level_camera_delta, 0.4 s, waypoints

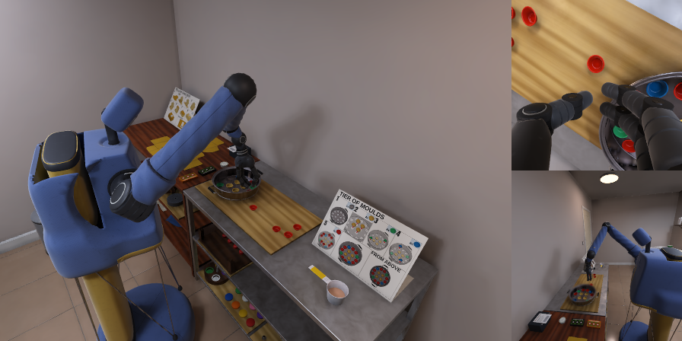R -7 942 1399, 23 97 -11, -87 26 42, 10, tips 0 -17 176, 15 16 178, -15 15 178. Base. Camera 1093, 1 52 85, 100 -2 0

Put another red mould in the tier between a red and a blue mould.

R500514462500469502501t500500500i500500500m500500500 B500500500
